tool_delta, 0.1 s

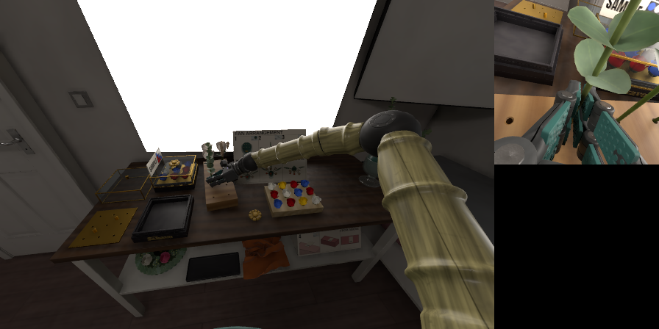R -177 525 640, -86 51 2, 1 -1 100, 4. Base. Camera 1395, 0 55 83, 100 0 0

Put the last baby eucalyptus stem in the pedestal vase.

R508500495500500500496 B500500500
